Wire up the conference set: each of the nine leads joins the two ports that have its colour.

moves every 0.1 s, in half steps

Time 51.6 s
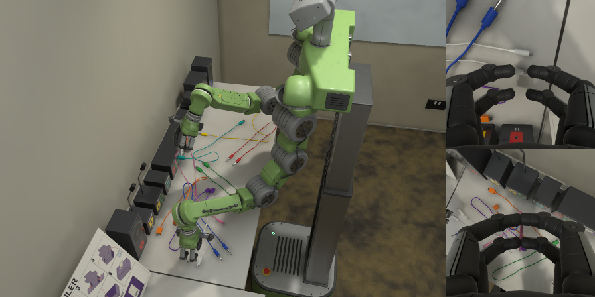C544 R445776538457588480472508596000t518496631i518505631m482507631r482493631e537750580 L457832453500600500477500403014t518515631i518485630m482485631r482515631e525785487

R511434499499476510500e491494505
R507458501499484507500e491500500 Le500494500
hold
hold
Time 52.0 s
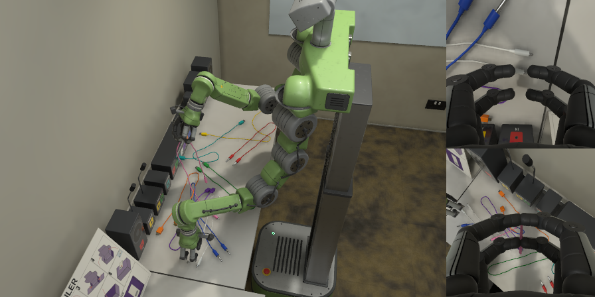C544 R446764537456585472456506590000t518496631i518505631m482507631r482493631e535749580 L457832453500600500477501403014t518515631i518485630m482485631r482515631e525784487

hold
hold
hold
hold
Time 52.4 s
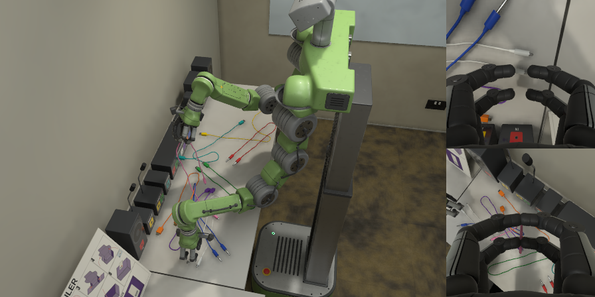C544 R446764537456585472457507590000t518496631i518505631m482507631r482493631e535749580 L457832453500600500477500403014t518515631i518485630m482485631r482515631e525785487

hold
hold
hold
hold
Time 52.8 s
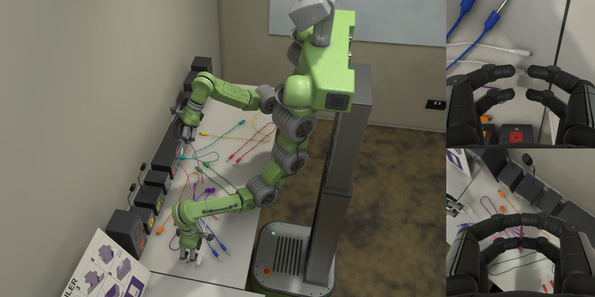C544 R446764537456585472457507590000t518496631i518505631m482507631r482493631e535749580 L457832453500600500477500403014t518515631i518485630m482485631r482515631e525785487

hold
hold
hold
hold
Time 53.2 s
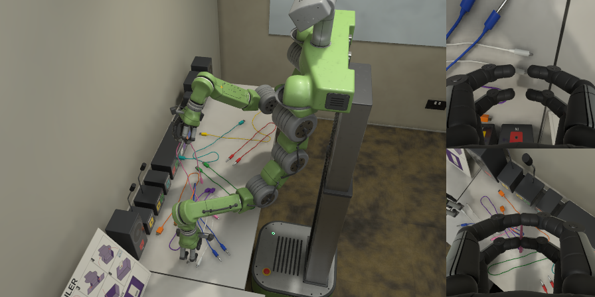C544 R446764537456585472457507590000t518496631i518505631m482507631r482493631e535749580 L457832453500600500477500403014t518515631i518485630m482485631r482515631e525785487

hold
hold
hold
hold
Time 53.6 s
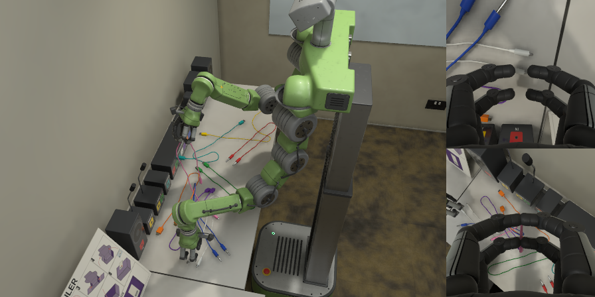C544 R446764537456585472457507590000t518496631i518505631m482507631r482493631e535749580 L457832453500600500477500403014t518515631i518485630m482485631r482515631e525785487

hold
hold
hold
hold
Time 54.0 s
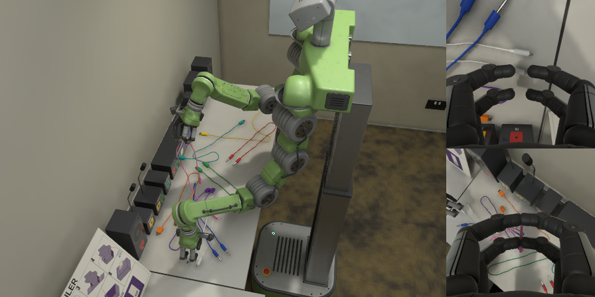C544 R446764537456585472457507590000t518496631i518505631m482507631r482493631e535749580 L457832453500600500477500403014t518515631i518485630m482485631r482515631e525785487

hold
hold
hold
hold
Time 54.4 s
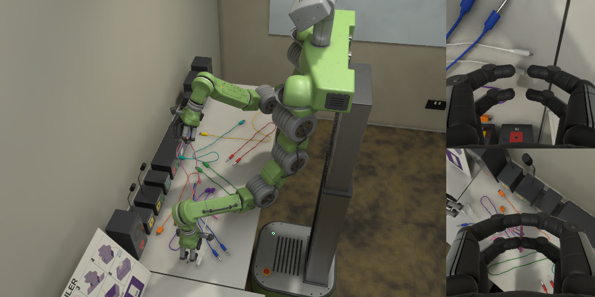C544 R446764537456585472457507590000t518496631i518505631m482507631r482493631e535749580 L457832453500600500477500403014t518515631i518485630m482485631r482515631e525785487

hold
hold
hold
hold
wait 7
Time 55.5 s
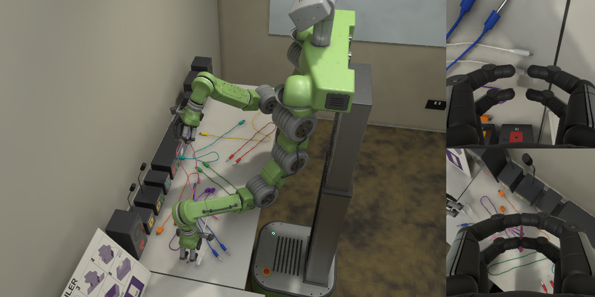C544 R446764537456585472457507590000t518496631i518505631m482507631r482493631e535749580 L457832453500600500477500403014t518515631i518485630m482485631r482515631e525785487

hold
hold
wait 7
R503494501
R503474501498498501500e488496495
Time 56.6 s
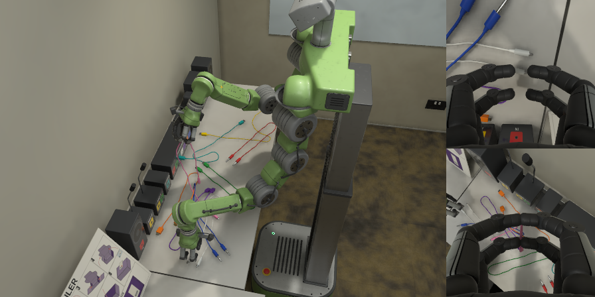C544 R446764537456585472457507590000t518496631i518505631m482507631r482493631e535749580 L457832453500600500477500403014t518515631i518485630m482485631r482515631e525785487

R505450502499494503500e483486494
R505430504500492504500
R506418506500492504500
R508416510498492505500e478466498
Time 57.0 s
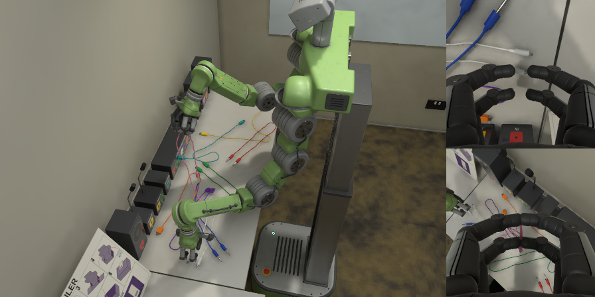C544 R446751537455584470452506588000t518496631i518505631m482507631r482493631e532744580 L457832452500600500477500403014t518515631i518485630m482485631r482515631e525785487

R510416513498494508500e478474498
R511420519498496508500e480474502
R510420526499498507500e484470504
R512424537499498507500e486472508
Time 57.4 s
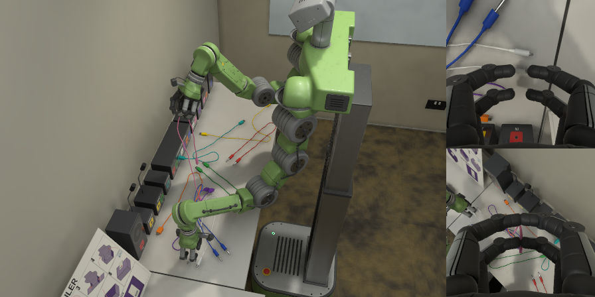C544 R448733541451581467449504586000t518496631i518505631m482507631r482493631e528738580 L457832452500600500477500403014t518515631i518485630m482485631r482515631e525785487

R513430543499500507500e491474512
R513446543499504507500e496478514
R510462538e497486511
R506480524501502502500
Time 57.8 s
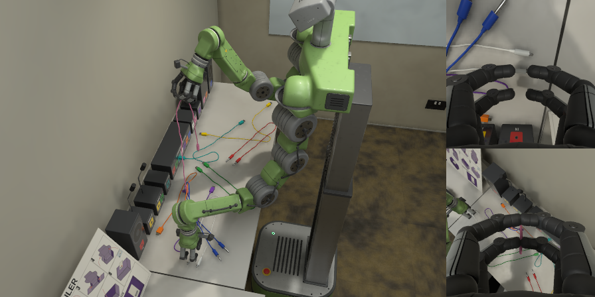C544 R449721549447578467450502586000t518496631i518505631m482507631r482493631e527734583 L457832453500600500477500403014t518515631i518485630m482485631r482515631e525785487

hold
hold
hold
hold
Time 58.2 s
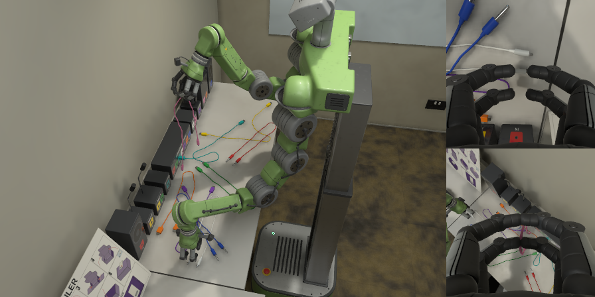C544 R449721550447578468450501587000t518496631i518505631m482507631r482493631e527733583 L457832452500600500477500403014t518515631i518485630m482485631r482515631e525785487

hold
hold
hold
hold
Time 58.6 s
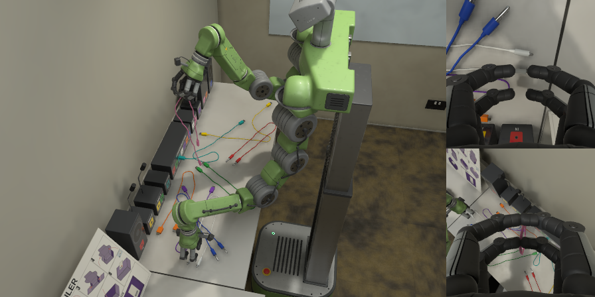C544 R450721550447578468450501587000t518496631i518505631m482507631r482493631e527733583 L457832453500600500477500403014t518515631i518485630m482485631r482515631e525785487

hold
hold
hold
hold
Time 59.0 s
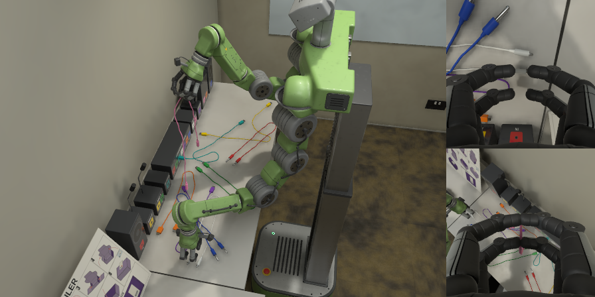C544 R449721550447578468450501587000t518496631i518505631m482507631r482493631e527733583 L457832452500600500477500403014t518515631i518485630m482485631r482515631e525785487

hold
hold
hold
hold
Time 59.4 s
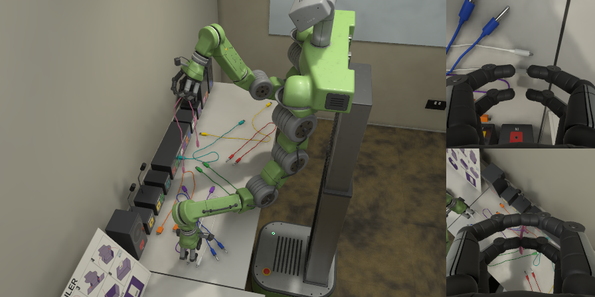C544 R449721550447578468450501587000t518496631i518505631m482507631r482493631e527733583 L457832453500600500477500403014t518515631i518485630m482485631r482515631e525785487

hold
hold
hold
hold
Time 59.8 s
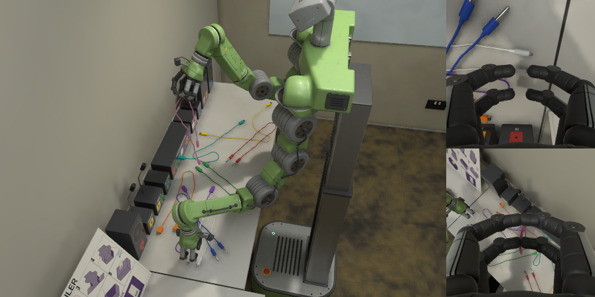C544 R449721550447578468450501587000t518496631i518505631m482507631r482493631e527733583 L457832452500600500477500403014t518515631i518485630m482485631r482515631e525785487

hold
hold
hold
hold
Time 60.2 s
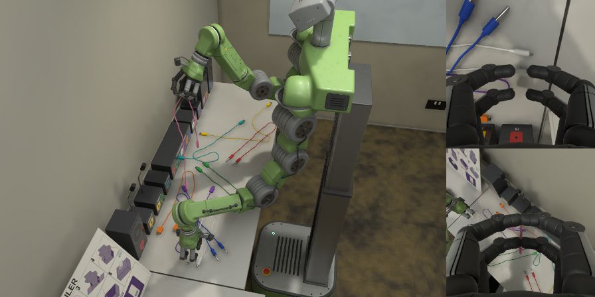C544 R449721550447578468450501587000t518496631i518505631m482507631r482493631e527733583 L457832453500600500477500403014t518515631i518485630m482485631r482515631e525785487

hold
hold
hold
hold
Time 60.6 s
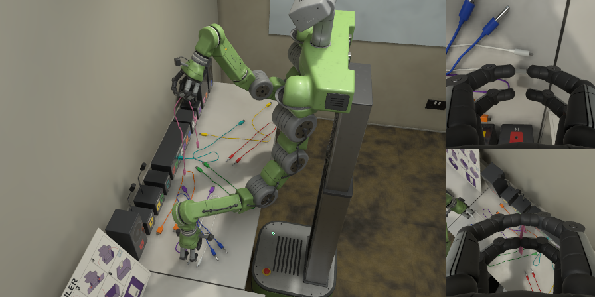C544 R449721550447578468450501587000t518496631i518505631m482507631r482493631e527733583 L457832453500600500477500403014t518515631i518485630m482485631r482515631e525785487

hold
hold
hold
hold
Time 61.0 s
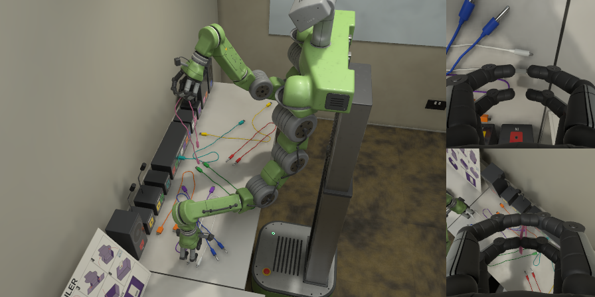C544 R449721550447578468450501587000t518496631i518505631m482507631r482493631e527733583 L457832453500600500477500403014t518515631i518485630m482485631r482515631e525785487

hold
hold
hold
hold
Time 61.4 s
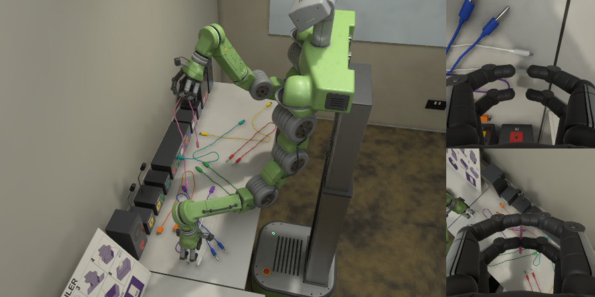C544 R449721550447578468450501587000t518496631i518505631m482507631r482493631e527733583 L457832453500600500477500403014t518515631i518485630m482485631r482515631e525785487

hold
hold
hold
hold
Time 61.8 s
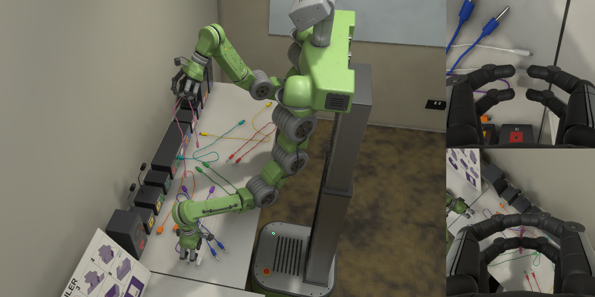C544 R449721550447578468450501587000t518496631i518505631m482507631r482493631e527733583 L457832453500600500477500403014t518515631i518485630m482485631r482515631e525785487

hold
hold
hold
hold
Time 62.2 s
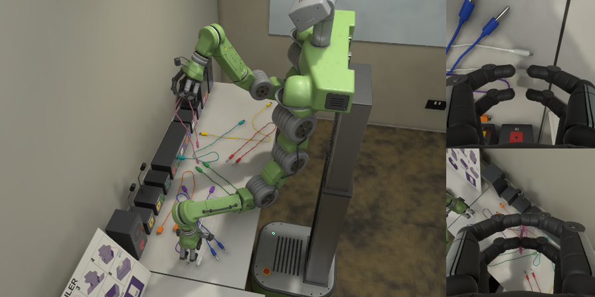C544 R449721550447578468450501587000t518496631i518505631m482507631r482493631e527733583 L457832453500600500477500403014t518515631i518485630m482485631r482515631e525785487

hold
hold
hold
hold
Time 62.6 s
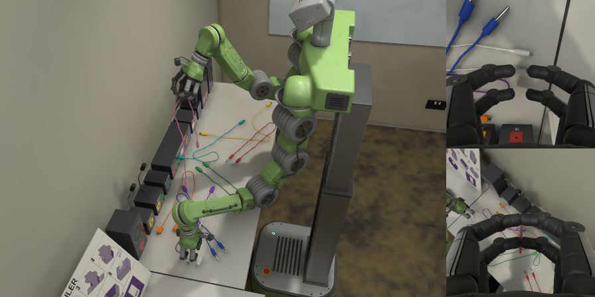C544 R449721550447578468450501587000t518496631i518505631m482507631r482493631e527733583 L457832453500600500477500403014t518515631i518485630m482485631r482515631e525785487

hold
hold
hold
hold
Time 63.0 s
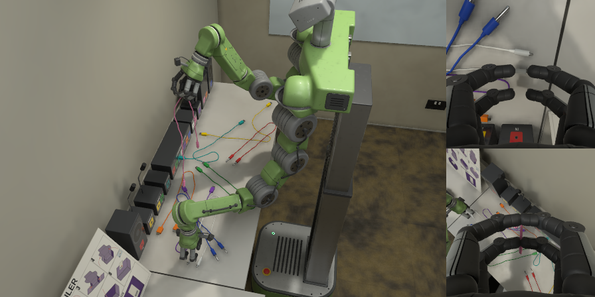C544 R449721550447578468450501587000t518496631i518505631m482507631r482493631e527733583 L457832453500600500477500403014t518515631i518485630m482485631r482515631e525785487

hold
hold
hold
hold
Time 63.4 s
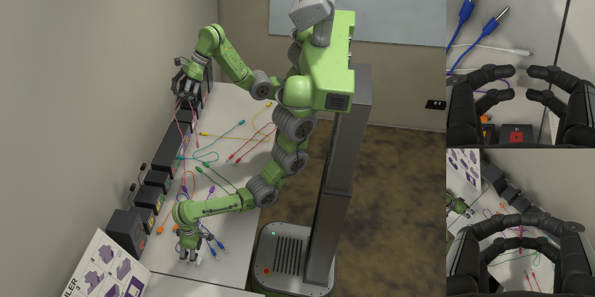C544 R449721550447578468450501587000t518496631i518505631m482507631r482493631e527733583 L457832453500600500477500403014t518515631i518485630m482485631r482515631e525785487

hold
hold
hold
hold
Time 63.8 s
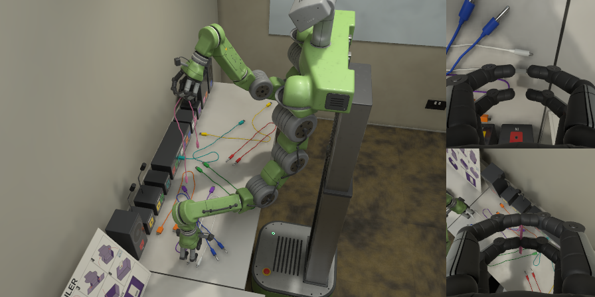C544 R449721550447578468450501587000t518496631i518505631m482507631r482493631e527733583 L457832453500600500477500403014t518515631i518485630m482485631r482515631e525785487

hold
hold
hold
hold
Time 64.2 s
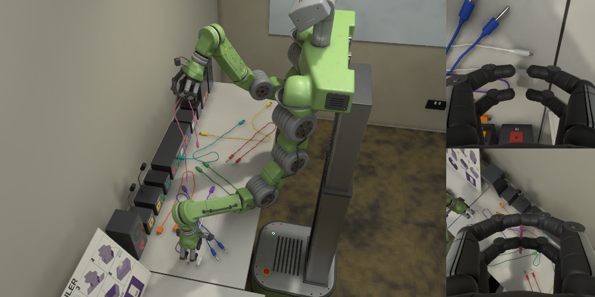C544 R449721550447578468450501587000t518496631i518505631m482507631r482493631e527733583 L457832452500600500477500403014t518515631i518485630m482485631r482515631e525785487

hold
hold
hold
hold
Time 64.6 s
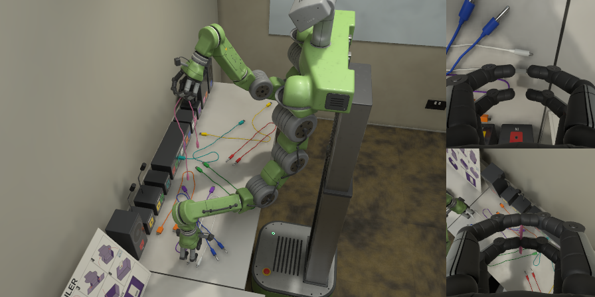C544 R449721550447578468450501587000t518496631i518505631m482507631r482493631e527733583 L457832453500600500477500403014t518515631i518485630m482485631r482515631e525785487

hold
hold
hold
hold
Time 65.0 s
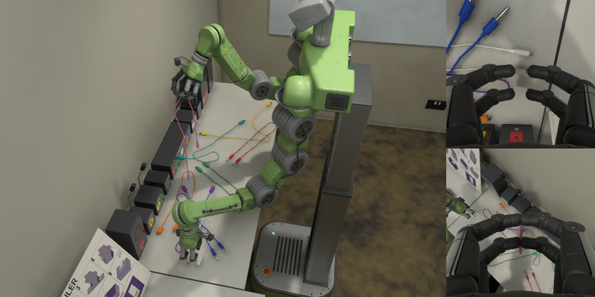C544 R449721550447578468450501587000t518496631i518505631m482507631r482493631e527733583 L457832453500600500477500403014t518515631i518485630m482485631r482515631e525785487

hold
hold
hold
hold
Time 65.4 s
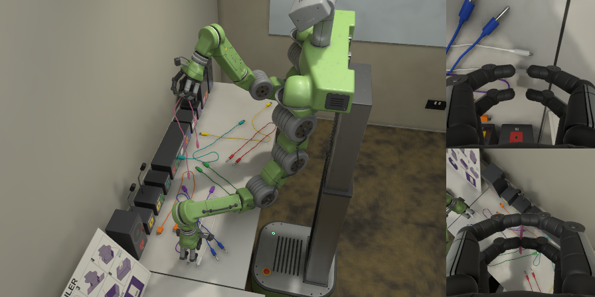C544 R449721550447578468450501587000t518496631i518505631m482507631r482493631e527733583 L457832453500600500477500403014t518515631i518485630m482485631r482515631e525785487

hold
hold
hold
hold
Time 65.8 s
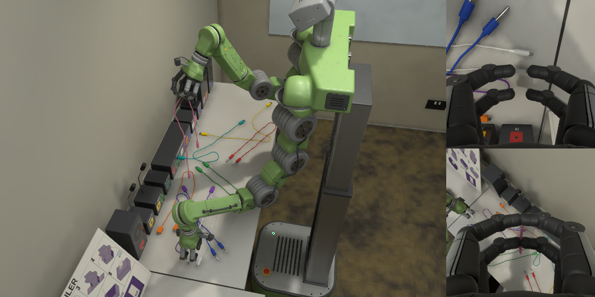C544 R449721550447578468450501587000t518496631i518505631m482507631r482493631e527733583 L457832453500600500477500403014t518515631i518485630m482485631r482515631e525785487

hold
hold
hold
hold
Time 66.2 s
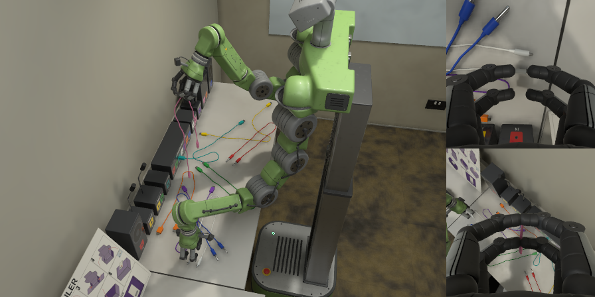C544 R449721550447578468450501587000t518496631i518505631m482507631r482493631e527733583 L457832453500600500477500403014t518515631i518485630m482485631r482515631e525785487

hold
hold
hold
R504500537488502495500
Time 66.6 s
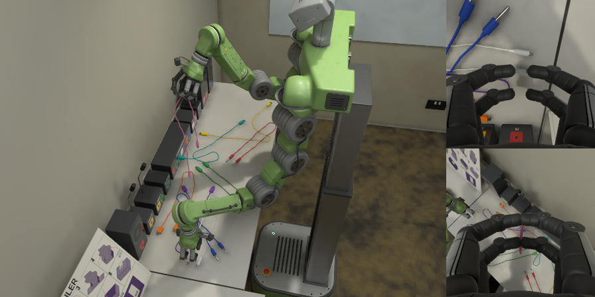C544 R449721550447578468450501587000t518496631i518505631m482507631r482493631e527733583 L457832453500600500477500403014t518515631i518485630m482485631r482515631e525785487

R506504572477504492500
R506504597473508492500
R506504609476510493500
R505502607480514493500
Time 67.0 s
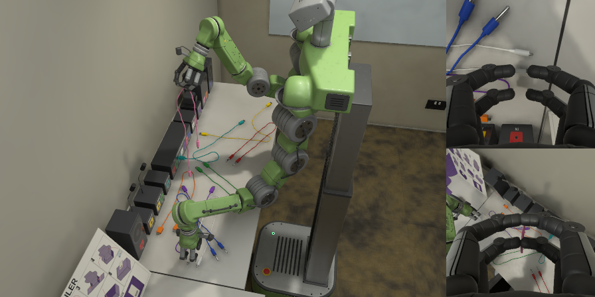C544 R450721568449574457455520587000t518496631i518505631m482507631r482493631e527738596 L457832453500600500477500403014t518515631i518485630m482485631r482515631e525785487

R502502602485518494500
R500504610490522494500
R499504617492526493500
R499504606494524494500
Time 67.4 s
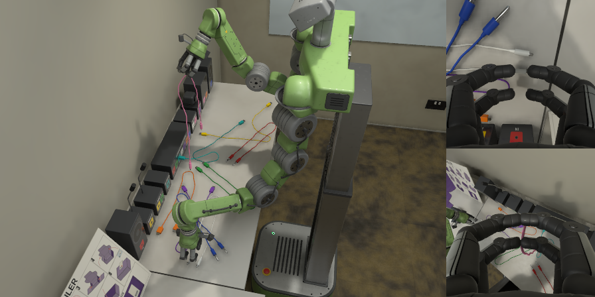C544 R450722589446573458468529590000t518496631i518505631m482507631r482493631e528739608 L457832453500600501477501403014t518515631i518485630m482485631r482515631e525785487

R503504592498522497500
R505506596498524497500
R510508609497528495500
R515508617497530495500
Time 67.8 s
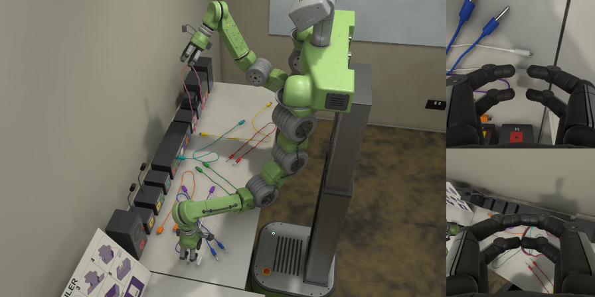C544 R451724614441573467489533594000t518496631i518505631m482507631r482493631e530739616 L457832453500600500477500403014t518515631i518485630m482485631r482515631e525785487

R520506617497530495500
R523504604497526495500
R524504588498524497500
R527504590498526497500
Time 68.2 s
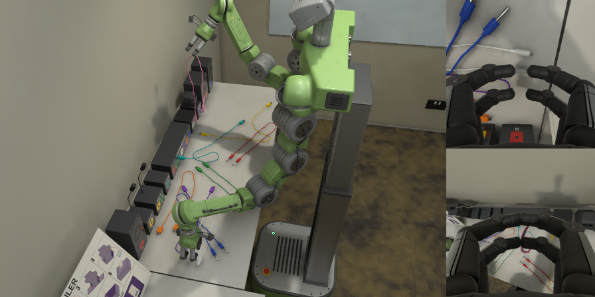C544 R455725637438575477508536593000t518496631i518505631m482507631r482493631e534738624 L457832453500600500477500403014t518515631i518485630m482485631r482515631e525785487

R535504600498528497500
R539504599498528497500
R543504597497528495500
R550502598495530496500
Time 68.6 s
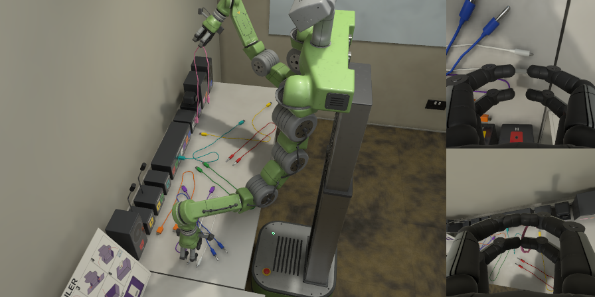C544 R463727659436576488529538588000t518496631i518505631m482507631r482493631e538737632 L457832453500600500477500403014t518515631i518485630m482485631r482515631e525785487

R556500597496532497500
R555498586496530497500
R552498576496528497500m500474480
R560498579495532496500
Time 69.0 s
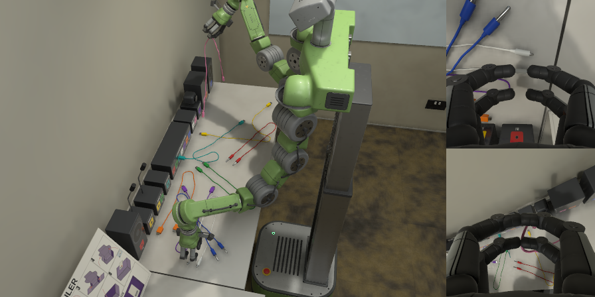C544 R473727677436577498546540579000t518496631i518505631m482507631r482493631e544736638 L457832453500600500477500403014t518515631i518485630m482485631r482515631e525785487

R574498587494538497500r500526479
R579498584494542497500
R578498578494542497500
R578498571494542497500
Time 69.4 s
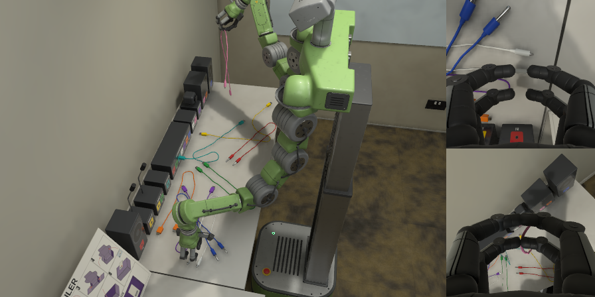C544 R488727695439579511567543561000t518496631i518505631m482507631r482493631e551735644 L457832453500600500477500403014t518515631i518485630m482485631r482515631e525785487

R581500567492544498500e528492514
R585500562492546498500e529494511
R589500560490550499500e527496512
R590500555490552499500e527498512
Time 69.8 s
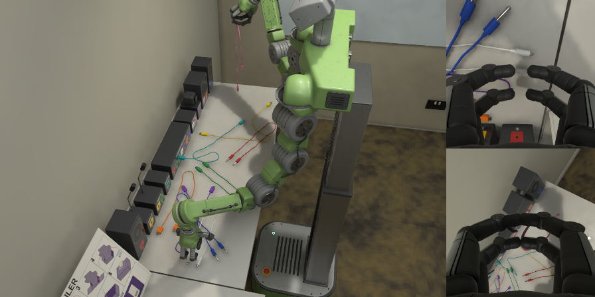C544 R509727712448581527585545528000t518496631i518505631m482507631r482493631e558734647 L457832453500600500477500403014t518515631i518485630m482485631r482515631e525784487

R593502551489552501500e529498511
R593502544489554501500e530500508
R591502541488556502500e526492502 Le500502500
R587502534489556504500e526494502
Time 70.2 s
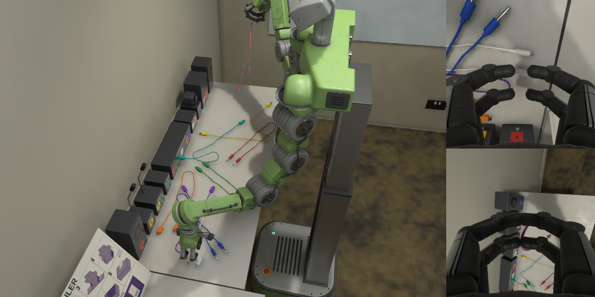C544 R529728723460583538587547488000t518496631i518505631m482507631r482493631e564733649 L457831453500600500477500403014t518515631i518485630m482485631r482515631e525785487

R585502528490556506500e524500505
R572504522490552508500e518502504
R562504516490546508500e516500500
R556504510490548510500e515498498
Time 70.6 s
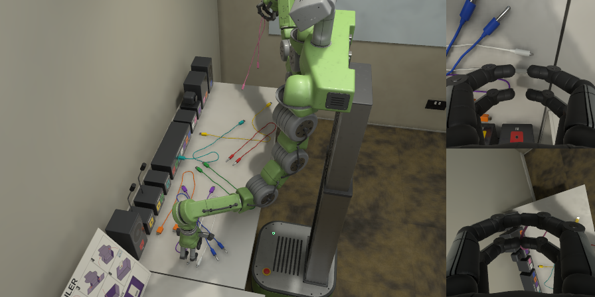C544 R545729728471585545573550453000t518496631i518505631m482507631r482493631e569733649 L457831453500600500477500403014t518515631i518485630m482485631r482515631e524785487

R553502509489552513500e513502499
R546502504489552518500e510504501
R534504499490552519500e507502496
R518506495488552523500e501504493
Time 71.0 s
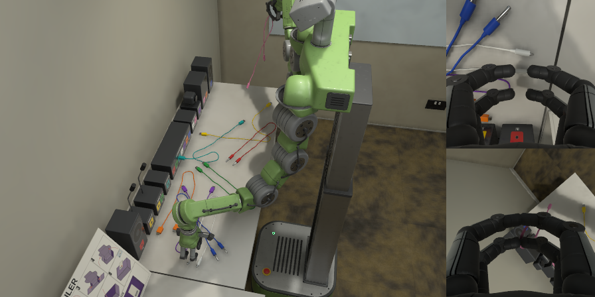C544 R554730730478585547546552428000t518496631i518505631m482506631r482493631e571734649 L457832453500600500477500403014t518515631i518485630m482485631r482515631e524785487

R501506490485552527500e497506495
R485508485485548527500e492506493
R471514482485542527500e486508487
R455526477481540527500
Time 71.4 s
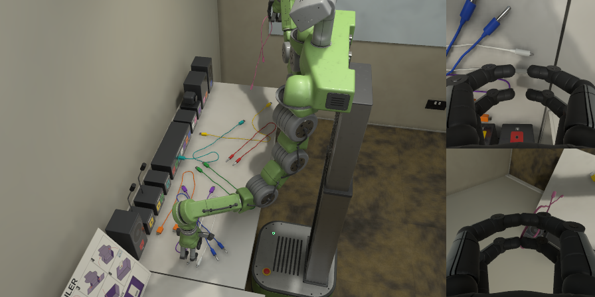C544 R552733727479586546502547412000t518496631i518505631m482506631r482493631e570735647 L457831453500600500477500403014t518515631i518485630m482485631r482515631e524785487

R440540470476538527500
R428560462470534524500e474526482
R424576458466530521500e476524477
R432578460467524514500e478522480
